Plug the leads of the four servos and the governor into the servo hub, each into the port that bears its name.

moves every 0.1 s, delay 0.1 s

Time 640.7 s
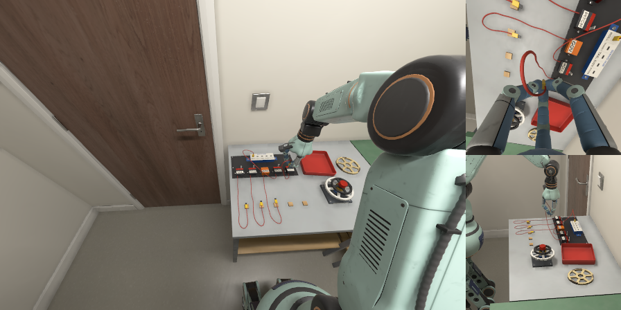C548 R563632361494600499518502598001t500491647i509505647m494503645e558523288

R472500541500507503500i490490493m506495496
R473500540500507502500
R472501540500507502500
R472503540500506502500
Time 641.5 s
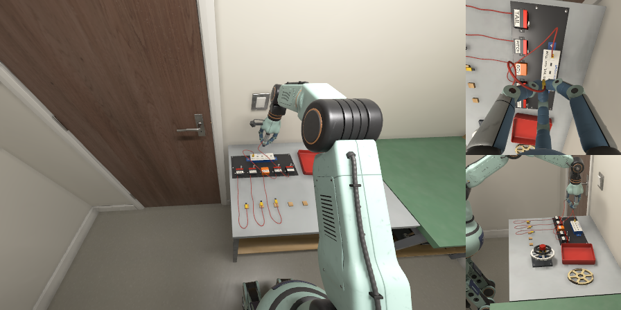C548 R540636395488599499537506593001t500491647i509505647m494503645e550548312

R497530505501501501500
R500524501
R501519500t500509496i490493494m507495495
R500512500t500507496i491494495m506496496
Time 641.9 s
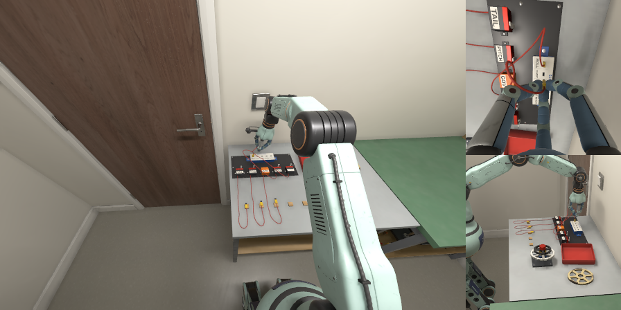C548 R537649398487599499539506592001t500492647i508506647m495504646e549556318

R500508500
hold
hold
hold
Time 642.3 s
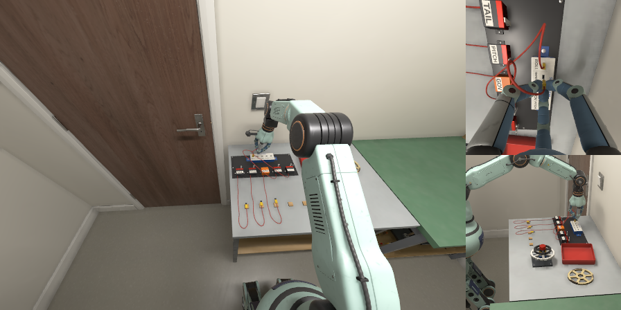C548 R537653399487599499539506592002t500491647i508506647m494504646e549558318

hold
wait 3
R499507499500500498500
R499513499500500496500
R499513500500500496500
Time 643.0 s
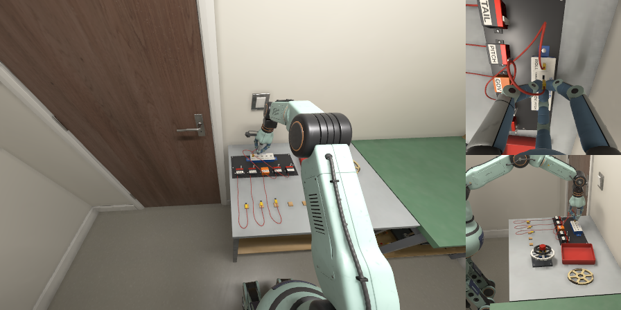C548 R537655398489599500539505592002t500491647i508506647m494504646e548558318

R499507500
R500504500
hold
R500501500
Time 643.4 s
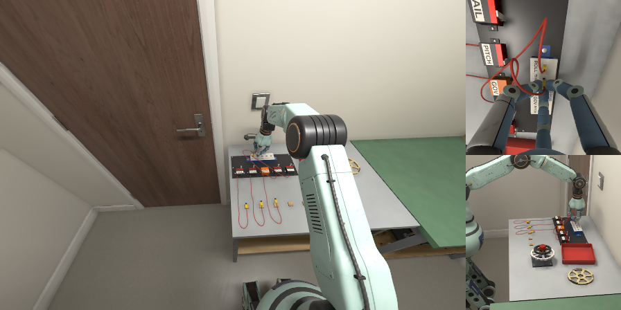C548 R537658398491600500539504592002t500491647i508506647m494504646e547560319

hold
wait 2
R500501500
R500502500
R500503500
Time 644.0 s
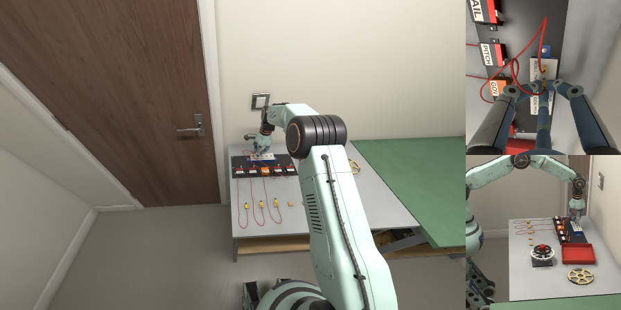C548 R537659398491600500539504592002t500491647i508506647m494504646e547560319

R500504500
R500504500
R500504500
Rt500508496i490492493m507495495
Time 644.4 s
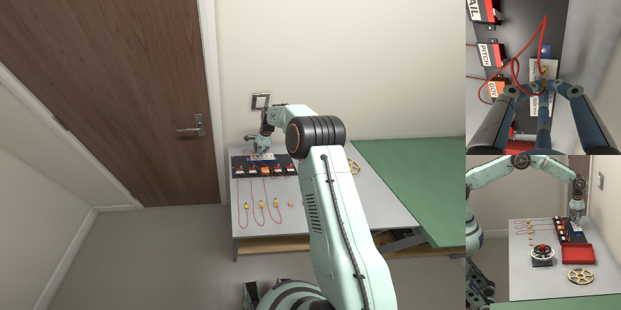C548 R537660399491600500539504592001t500491647i508506647m494504646e547560320

Rt500509496i489492493m508494495
Ri488491493m509494495
hold
hold
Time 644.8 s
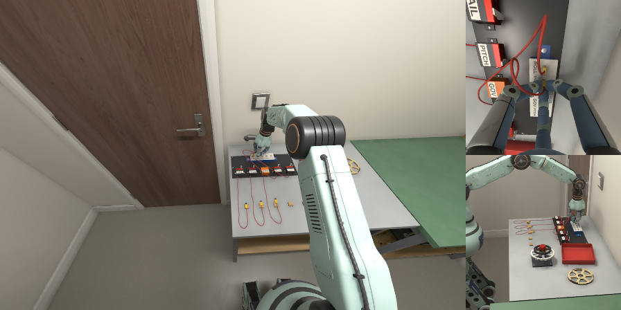C548 R537660399491600500539504592001t500491647i508506647m495503646e547561320

Rt500514492i483488488m514491490
Rt500518490i479486485m518489486
Ri479486484
hold
R500504500t500517490i479485484
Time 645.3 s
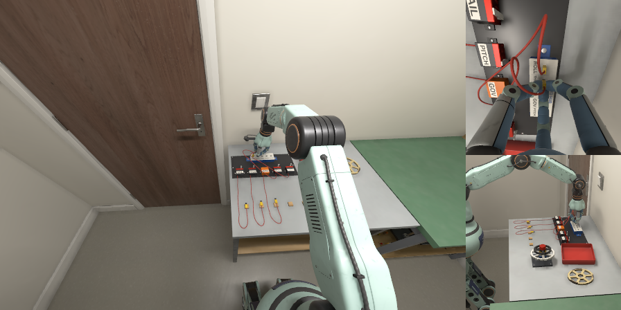C548 R537660399491600500539504592000t500492647i508506647m496503645e547561320

R500505500
R500506500
R500507500
hold
hold
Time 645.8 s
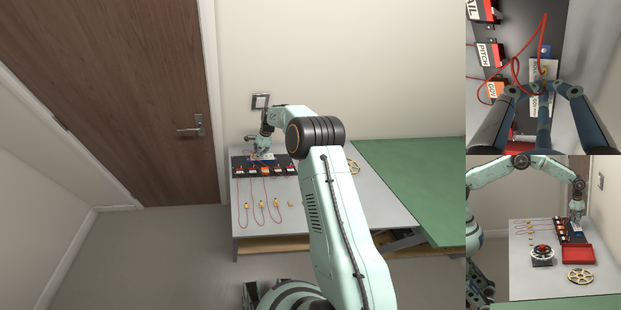C548 R537660399491600500539503592000t500492646i507506646m496503645e547561320

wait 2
R500507500
R500508500
hold
R499508500
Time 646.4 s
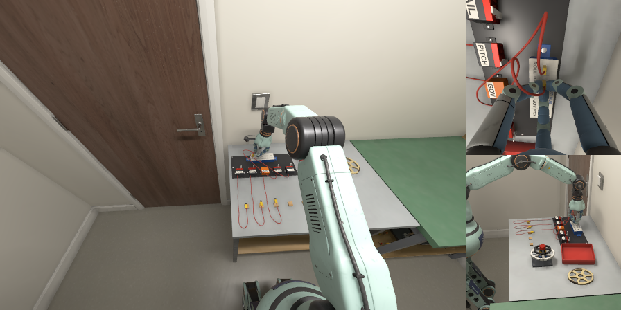C548 R537661399491600500539503592000t500492646i507506646m496503645e547561320

hold
hold
hold
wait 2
R500509500
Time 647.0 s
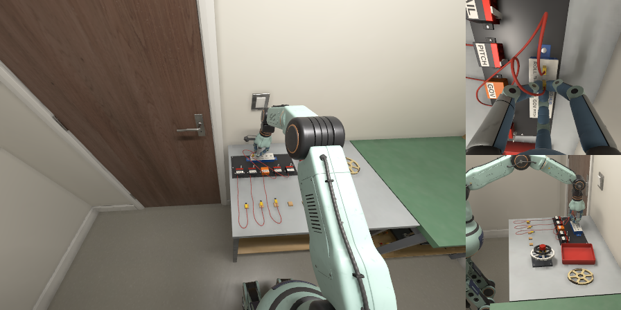C548 R537661399491600500539503592000t500492646i507506646m496503644e547561320

R500510500
R499510500
R499510500
hold
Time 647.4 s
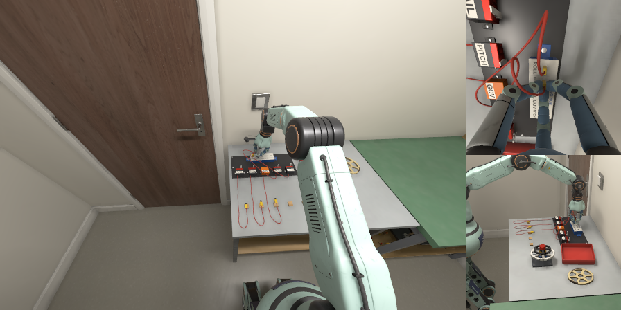C548 R537662399491600500539503592000t500492646i507506646m496503644e547561320

hold
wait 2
R499507500
R499508500
hold
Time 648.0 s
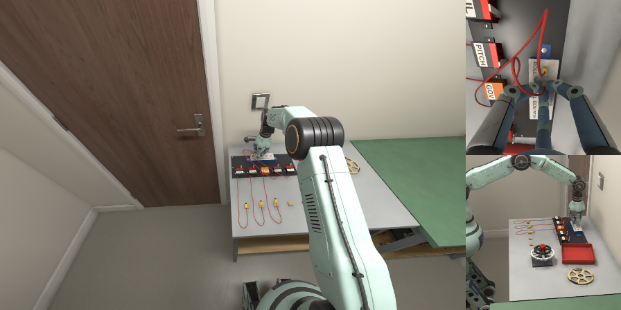C548 R537662399491600500539503592000t500492646i507506646m496503644e547562321

R499507500
R499505500
R499503500
R499501500
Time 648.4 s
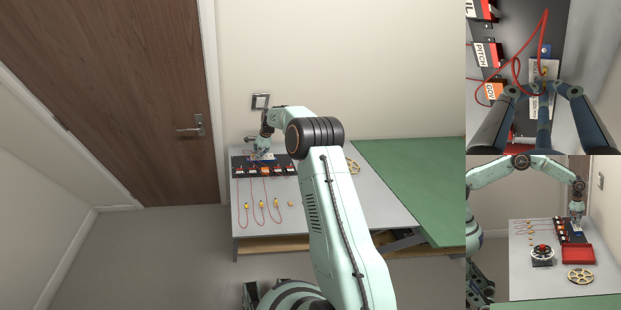C548 R537662399491600500539504592000t500492646i507506646m496503644e547562320

R499500500
R499499500
hold
hold
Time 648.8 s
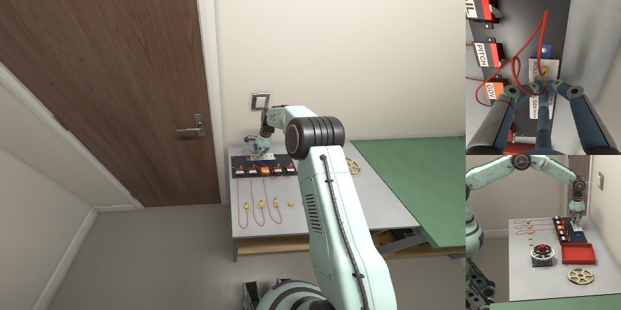C548 R537661398491600500539504592000t500492646i507506646m496503645e547561320

Rt500509495i489492493m509494494
R499500500t500501500i499500500m501500500
Rt500498500i502501500m498501500
Rt500496500i503502500m497502500
Rt500490499i508504499m492505500
Rt500489499i510503499m489506500
Rt500494500i506501500m492504501
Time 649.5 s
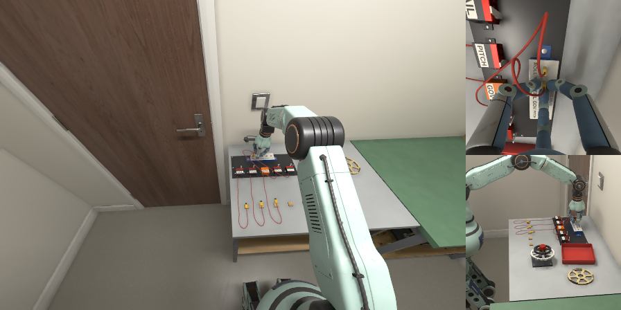C548 R537661398491600500539504592013t500485646i512510646m490507645e547561320

hold
hold
hold
R500496500
R500490500i500499500
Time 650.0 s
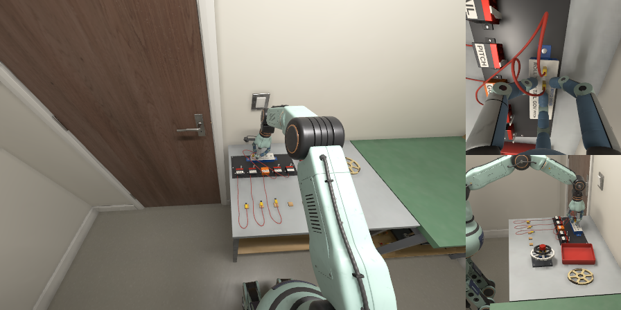C548 R537661398491600500539504592023t500481647i517510646m484510646e547561320

R500480500
R500471500
R500461498499499500500
R499454495497497500500
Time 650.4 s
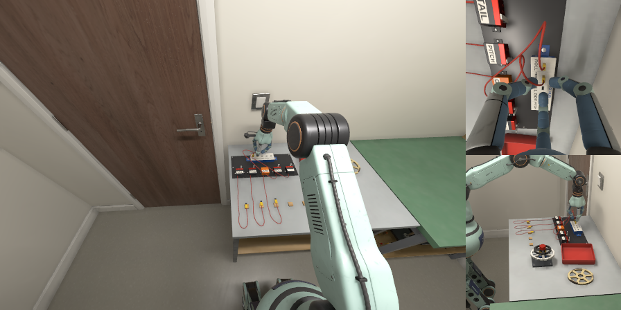C548 R537653398491600500539503592022t500481647i517509646m484510646e547557318

R496456485496495500500
R491467470494494500500
R488480459492492500500
R486492453491490500500
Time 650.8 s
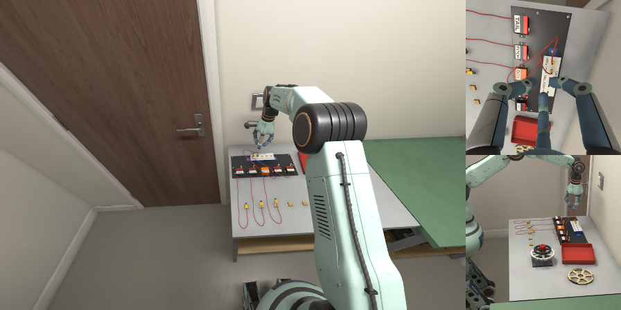C548 R535635391492599494533509594022t500481647i517509646m484510646e547547312

R485500450490489500500
R485502449489488500500
R486507451490489500500
R486514452490490500500
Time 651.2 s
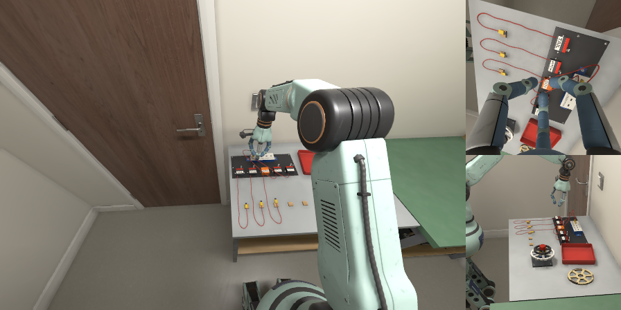C548 R529633369494598479517522596022t500481647i517509646m484510646e544537303

R487523455491491500500
R488530460492491500500
R489535463493492500500
R489538465494494500500
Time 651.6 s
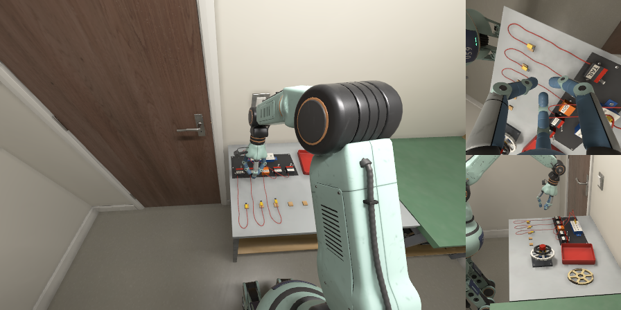C548 R523642349498594466504534594022t500481647i517509646m484510646e540534300

R491534469495495500500
R493526477496496500500
R495518484498497500500
R497512489499498500500
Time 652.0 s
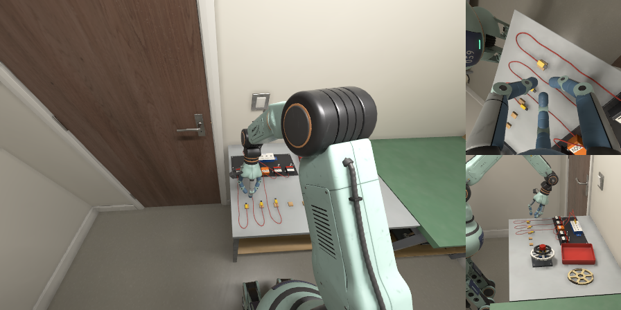C548 R519656336502591459496541591022t500481647i517509646m484510646e536537302

R498506494499499500500
hold
R500500500
hold
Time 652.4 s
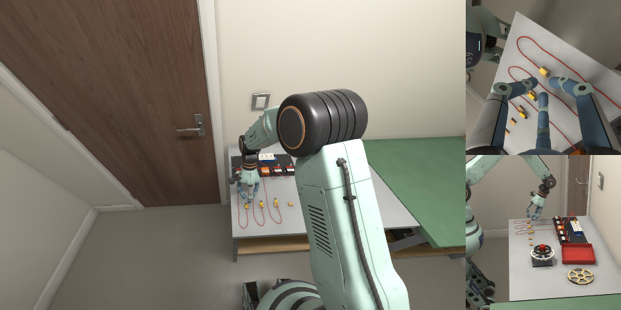C548 R518660332502591458494542591022t500481647i517509646m484510646e535538303

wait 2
R498502499t500505500i496498500m503498500
R497504498
R496505497t500505500i496498500m503498500
R496505498t500505500i496498500m504498500
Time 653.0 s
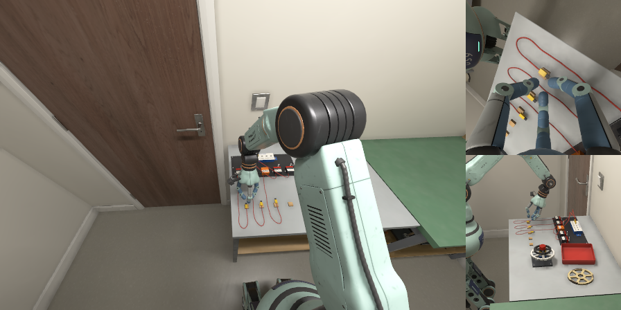C548 R518661332502591458494542590017t500484647i515508647m485508646e534539303

R496505498t500504500i496498500
R496505498t500503500i496498500m504498500
R497505497t500502499i497498499m502499499
R499506497t500508496i491495495m509495495
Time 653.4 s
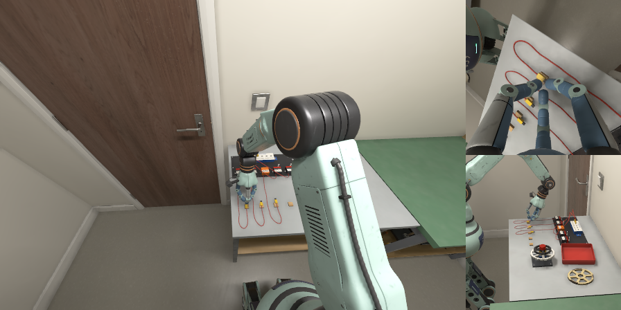C548 R516663331502591458494542591008t500489647i510506647m489507646e533540303

R500506498t500502499i497498499m502498499
R500505499t500505498i493496496m506496497
R500502496t500501500i499499499m501499500
R500501492t500498501i502501501m499501502
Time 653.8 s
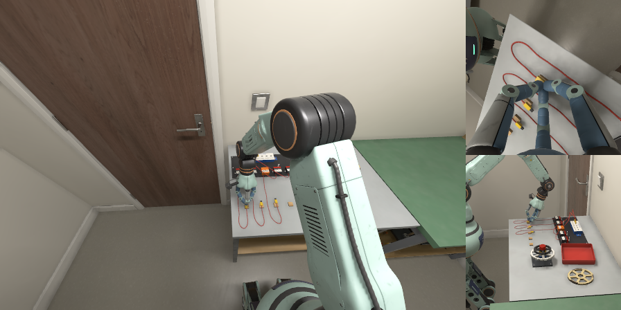C548 R516665330502591458494542591000t500492645i507504645m492504645e533541304

R500500491
R500500491
R500500491
R500500491m498501501
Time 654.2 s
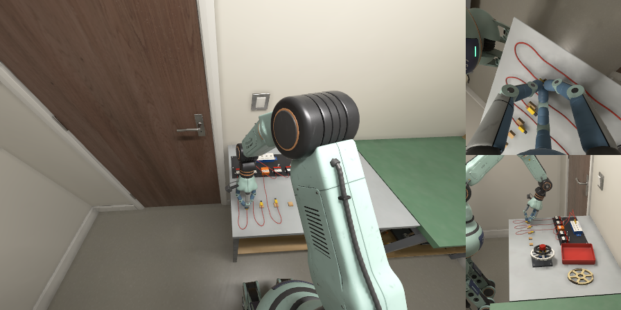C548 R516665326502591458494542591003t500490646i508505646m493504646e533539303

hold
R500501498m498501501
hold
Rm500500501
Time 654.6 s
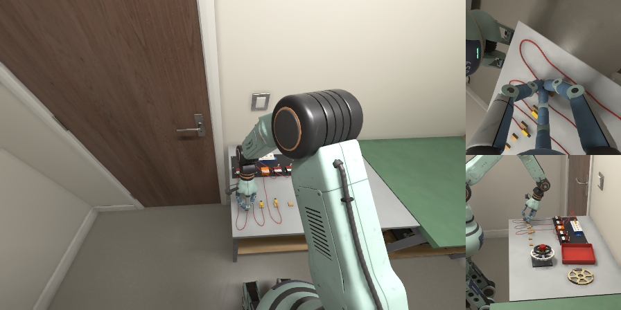C548 R516665324502591458494542591004t500490646i508505646m491505646e533538302

Rm500501500
hold
Rt500498500i502501500m498501500
Rt500487499i508505501m491505500
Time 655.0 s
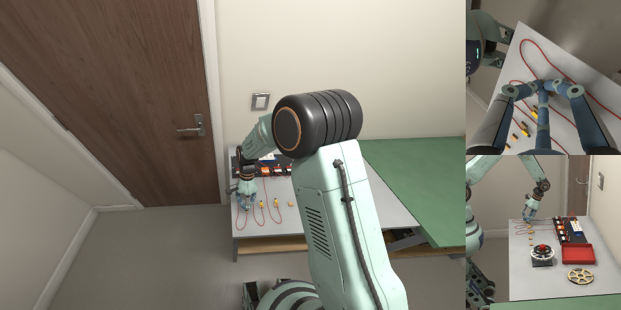C548 R516665324502591458494542591004t500490646i508505646m491505646e533538302

Rt500486500m491504499
Rt500484501m491504499
Rt500480501m490505500
Rt500479501m496503502
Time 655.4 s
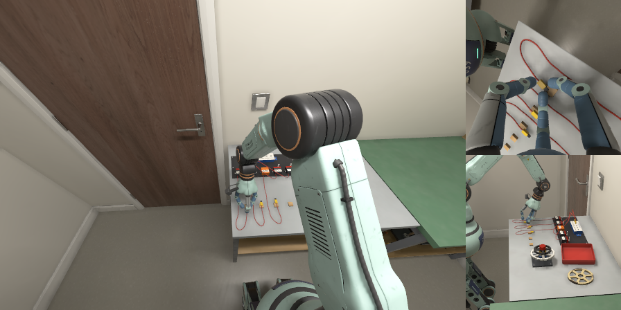C548 R516666324502591458494542591024t500476646i515509647m484508645e533538302

Rt500481500m501500502
Rm504499501
hold
hold
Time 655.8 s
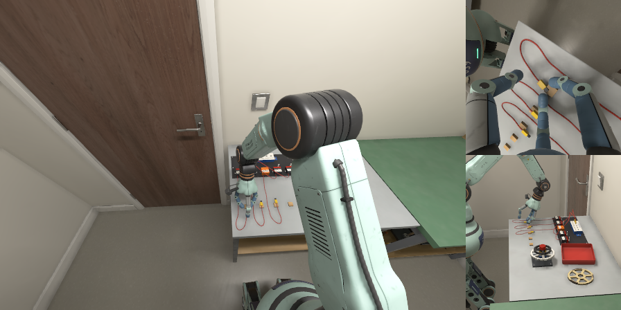C548 R516666324502591458494542591042t500453647i516510647m481510647e533538302

hold
R500500497505504500500m502499499
R501500494510509499500
R501500492512510499500m503499499
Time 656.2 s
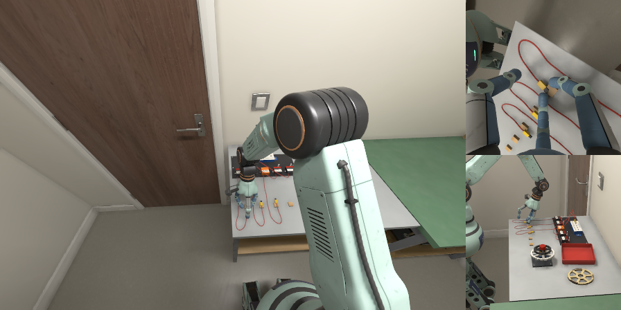C548 R516666323501593463498537593042t500452647i516510647m482510647e533537300

R501501492513510499500m501500500
R501501493512509500500
R500501493511509500500
R500501494507506499500m499500500
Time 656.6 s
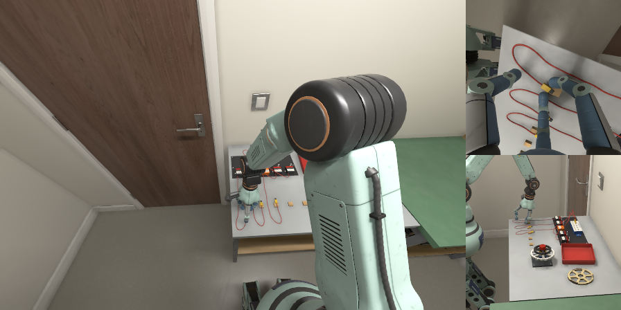C548 R516666321497598481513520597041t500451647i516510647m484509646e535530293

R500502496
R500503498
hold
R500501500
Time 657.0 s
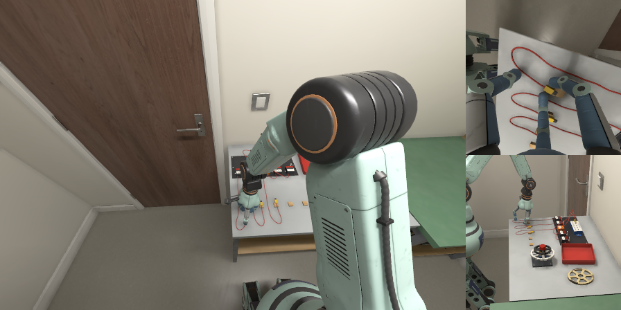C548 R516667319498599485516516597042t500451647i516510647m483509646e535528291

hold
hold
hold
R500501500
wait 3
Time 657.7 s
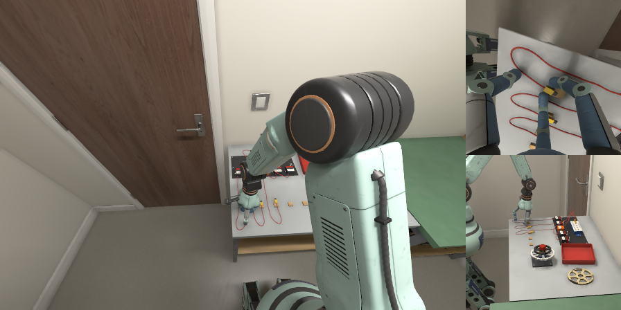C548 R516668319498599485516516597042t500451647i516510647m483509646e534528292

Ri494496499m507496500
hold
hold
Ri497498500
Ri495498499m505499499
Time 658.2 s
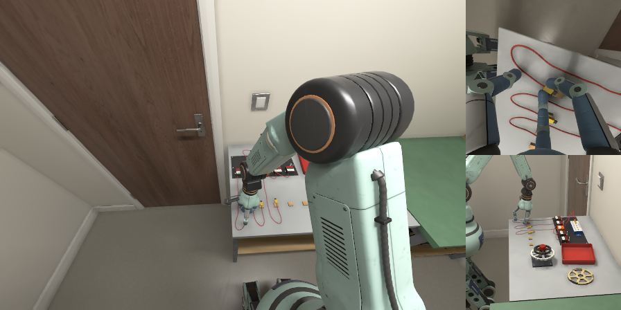C548 R516668319498599485516516597035t500451647i513506647m488506647e534528292

Ri493498499m506499499
Ri491498498m508498498
Ri490498497m509498497
Ri489499495m510499495
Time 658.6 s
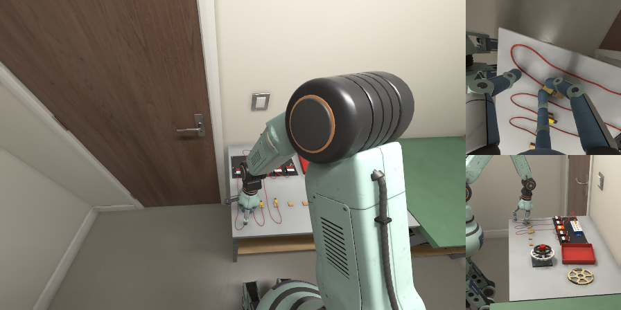C548 R516668319498599485516516597033t500452647i511505648m488506648e534528292

Ri489500494m510499494
hold
hold
R500499500499500501500
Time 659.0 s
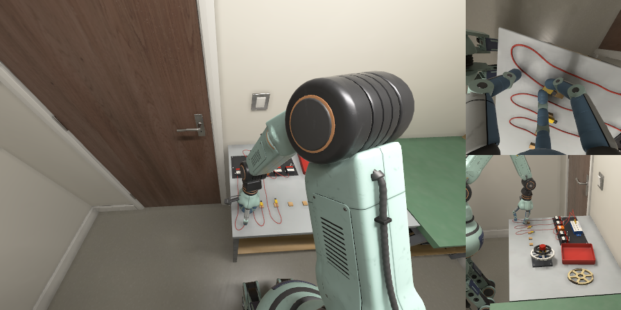C548 R516668319498599485516516597033t500452647i510506647m488506647e534528292

R500499499498499501500
R501499499494495501500
R501499500490491501500
R501500501487489501500
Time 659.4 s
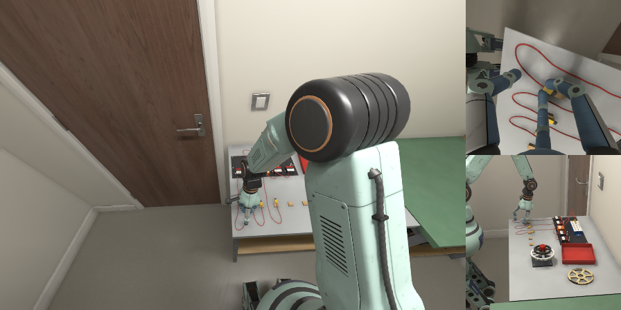C548 R516667319497598478511522597033t500451647i510506647m488506647e535529293

R500500500485489501500
R500500500484491500500
R500500502484493499500
R500501504486496499500
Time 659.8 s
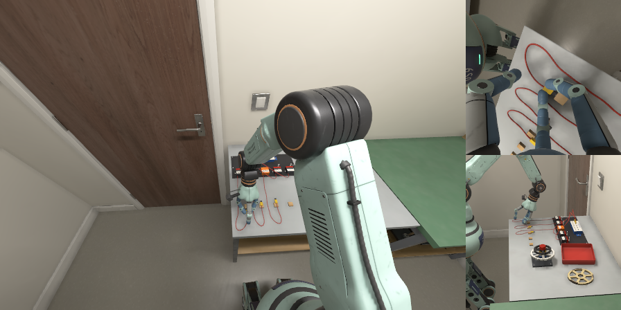C548 R517667318502590456497544590033t500451647i510506647m488506647e533536300

R500501504489499500500
R500500503493500500500
R500499503498500500500
R499498503504500500500
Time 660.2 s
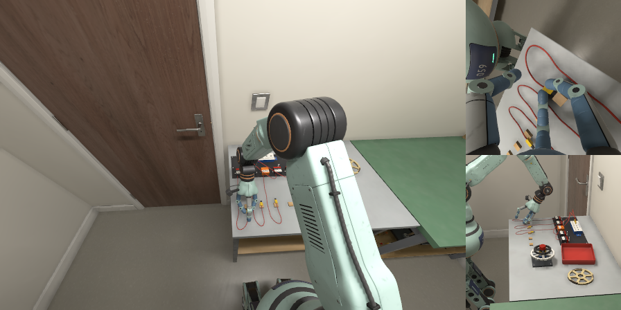C548 R517667319503583444495556583033t500451647i510506647m488506647e532544306

R499497502508500500500
R500497501512500501500
R500498501515500501500
R500498501517500501500
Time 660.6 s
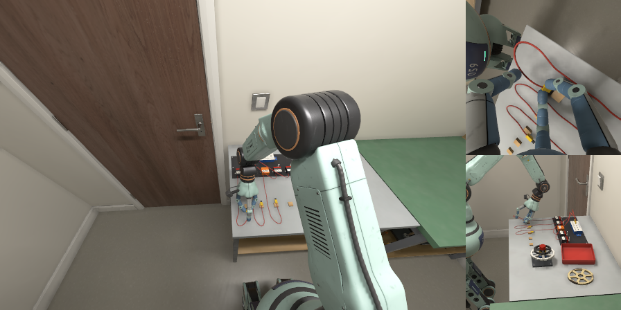C548 R516666320502590456495544590033t500451647i510506647m488505647e533539302

R500499501518500501500
R500500501517500501500
R501501500517500500500i505500502m497501502
R501501499518500500500
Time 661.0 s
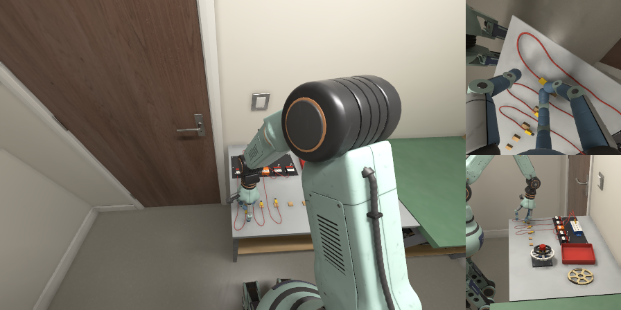C548 R516666322501598481494519598028t500451647i506506645m493505645e534530294

R500501499515500501500
hold
hold
hold
